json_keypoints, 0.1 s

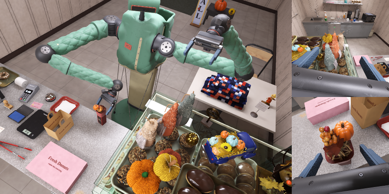R 581 3 165, 71 -16 -68, -22 -98 0, 100. L 523 499 840, 93 -13 -35, -19 -97 -16, 110. Camera 1230 536 1313, -62 -20 -76, -45 89 12
{"right": {"points": [495.9, 21.9, 246.8, 594.4, 61.7, 164.8, 568.3, -55.8, 164.7]}, "left": {"points": [411.7, 513.9, 882.7, 510.5, 436.0, 829.7, 535.4, 561.8, 850.4]}}

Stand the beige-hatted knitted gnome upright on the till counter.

{"right": {"points": [465.1, 27.9, 284.2, 563.2, 69.6, 202.6, 539.2, -48.3, 202.2]}, "left": {"points": [411.5, 514.2, 882.5, 510.3, 436.3, 829.6, 535.2, 562.2, 850.5]}}
